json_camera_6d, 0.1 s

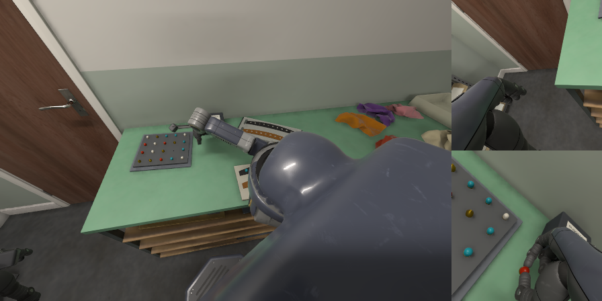R -135 -50 762, -1 67 75, -24 -72 65, 2, tips 18 33 107, 19 56 109, 6 45 63, -10 42 56, -22 42 51. L -454 284 346, 0 67 75, 76 48 -43, 96, tips 15 12 123, 21 -106 124, 4 -106 125, -13 -107 122, -28 -104 102. Base. Head -50 48. Camera 598, 0 -67 -75
{"right": {"position": [-0.135, -0.050, 0.762], "rotation": [-0.971, 0.175, -0.163, -0.239, -0.725, 0.646], "gripper": 0.002, "thumb": [0.018, 0.033, 0.107], "index": [0.019, 0.056, 0.109], "middle": [0.006, 0.045, 0.063], "ring": [-0.010, 0.042, 0.056], "little": [-0.022, 0.042, 0.051]}, "left": {"position": [-0.454, 0.284, 0.346], "rotation": [0.647, -0.569, 0.508, 0.762, 0.483, -0.431], "gripper": 0.096, "thumb": [0.015, 0.012, 0.123], "index": [0.021, -0.106, 0.124], "middle": [0.004, -0.106, 0.125], "ring": [-0.013, -0.107, 0.122], "little": [-0.028, -0.104, 0.102]}, "base": [0.000, 0.000, 0.000], "head": [-0.867, 0.841]}

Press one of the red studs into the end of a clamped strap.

{"right": {"position": [-0.083, -0.057, 0.770], "rotation": [-0.985, 0.130, -0.111, -0.170, -0.734, 0.658], "gripper": 0.000, "thumb": [0.018, 0.038, 0.103], "index": [0.020, 0.048, 0.103], "middle": [0.006, 0.045, 0.062], "ring": [-0.010, 0.042, 0.056], "little": [-0.021, 0.041, 0.052]}, "left": {"position": [-0.454, 0.285, 0.346], "rotation": [0.647, -0.569, 0.508, 0.762, 0.483, -0.430], "gripper": 0.096, "thumb": [0.015, 0.012, 0.123], "index": [0.021, -0.106, 0.124], "middle": [0.004, -0.106, 0.125], "ring": [-0.013, -0.107, 0.122], "little": [-0.028, -0.104, 0.102]}, "base": [0.000, 0.000, 0.000], "head": [-0.865, 0.841]}
